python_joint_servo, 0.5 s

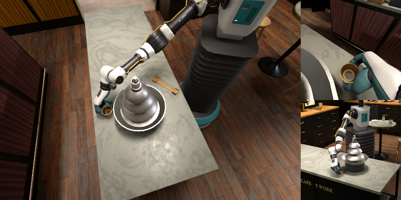R joints 37 41 45 47 -46 18, 567 -609 809, 30 32 -90, 73 -68 0, 38, tips 15 18 124, 24 72 125, 6 71 125, -10 41 57, -21 40 52. Torso joints 329. Base. Camera 834 -283 1537, -48 -12 -87, -23 97 -1
arm.servo_j([0.654, 0.720, 0.791, 0.824, -0.800, 0.316])
arm.gripper.move(0.038)
arm.move_thumb(0.015, 0.018, 0.124)
arm.move_index(0.024, 0.072, 0.125)
arm.move_middle(0.006, 0.071, 0.125)
arm.move_ring(-0.010, 0.041, 0.057)
arm.move_little(-0.021, 0.040, 0.052)
torso.move(0.329)
base.move(0.000, 0.000, 0.000)

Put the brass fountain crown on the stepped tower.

arm.servo_j([0.705, 0.869, 0.962, 1.001, -1.058, 0.191])
arm.gripper.move(0.022)
arm.move_thumb(0.017, 0.042, 0.118)
arm.move_index(0.022, 0.058, 0.122)
arm.move_middle(0.006, 0.059, 0.122)
arm.move_ring(-0.010, 0.042, 0.056)
arm.move_little(-0.021, 0.041, 0.051)
